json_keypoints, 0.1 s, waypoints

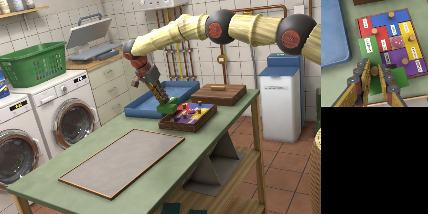R 865 -26 141, -1 -43 -90, -100 0 1, 16. Camera -151 946 629, 69 -64 -35, -72 -68 -17
{"arm": {"points": [866.5, 26.1, 249.3, 883.4, -26.1, 141.1, 847.2, -26.1, 141.4]}}

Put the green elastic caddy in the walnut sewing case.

{"arm": {"points": [866.9, 14.3, 229.9, 874.9, -37.8, 121.7, 855.0, -37.4, 121.8]}}
